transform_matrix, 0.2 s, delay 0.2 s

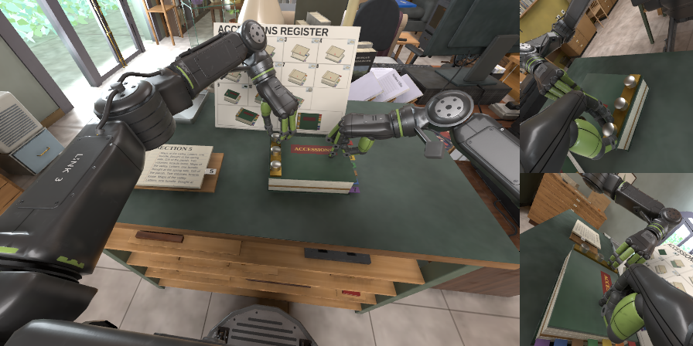R 497 -130 69, 7 35 -93, 19 92 36, 0, tips 21 44 80, 17 49 125, 6 44 75, -10 40 66, -20 34 61. L 541 20 81, 0 0 -100, 58 82 0, 18, tips 15 -31 124, 24 -65 125, 6 -65 125, -10 -40 66, -21 -39 59. Base. Head 7 49. Camera 98 8 430, 65 8 -75, 12 -99 0
right matrix: -0.980 0.187 0.072 0.497 0.200 0.916 0.348 -0.130 0.000 0.356 -0.935 0.069; gripper: 0.000; thumb: 0.021 0.044 0.080; index: 0.017 0.049 0.125; middle: 0.006 0.044 0.075; ring: -0.010 0.040 0.066; little: -0.020 0.034 0.061
left matrix: -0.816 0.578 0.001 0.541 0.578 0.816 0.002 0.020 0.000 0.002 -1.000 0.081; gripper: 0.018; thumb: 0.015 -0.031 0.124; index: 0.024 -0.065 0.125; middle: 0.006 -0.065 0.125; ring: -0.010 -0.040 0.066; little: -0.021 -0.039 0.059
base: 0.000 0.000 0.000
head: 0.120 0.852

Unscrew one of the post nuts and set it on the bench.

right matrix: -0.980 0.188 0.063 0.497 0.198 0.922 0.332 -0.130 0.004 0.338 -0.941 0.057; index: 0.017 0.048 0.125; middle: 0.006 0.043 0.074
left matrix: -0.999 -0.038 -0.002 0.540 -0.038 0.999 0.001 0.019 0.001 0.001 -1.000 0.080; gripper: 0.001; thumb: 0.017 -0.048 0.119; index: 0.023 -0.055 0.123; middle: 0.005 -0.054 0.121; ring: -0.010 -0.040 0.061; little: -0.020 -0.039 0.055
